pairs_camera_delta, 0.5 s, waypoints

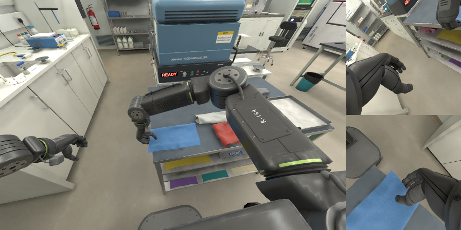R -98 119 555, 56 49 67, -80 51 30, 24, tips 13 22 104, 18 59 105, 4 59 105, -11 58 102, -23 59 92. L -353 139 441, 0 69 72, 2 72 -69, 40, tips 12 -13 104, 17 -65 105, 3 -65 105, -11 -66 102, -23 -68 92. Base. Camera 506, 0 -69 -72

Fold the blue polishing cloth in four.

R: position x=+7 y=-3 z=-1 rotation rx=+0.2 ry=-0.3 rz=+0.3 grip=-1 thumb thumb_x=+0 thumb_y=-2 thumb_z=+0 index index_x=+0 index_y=-2 index_z=+0 middle middle_x=+0 middle_y=-2 middle_z=+0 ring ring_x=+0 ring_y=+0 ring_z=+1 little little_x=+0 little_y=+0 little_z=+0 | L: position x=+0 y=+0 z=+0 rotation rx=+0.0 ry=+0.0 rz=-0.2 thumb thumb_x=+0 thumb_y=+0 thumb_z=+0 index index_x=+0 index_y=+0 index_z=+0 middle middle_x=+0 middle_y=+1 middle_z=+0 ring ring_x=+0 ring_y=+0 ring_z=+0 little little_x=+0 little_y=+0 little_z=+0 | base forward=+0 left=+0 turn_left=+0.0
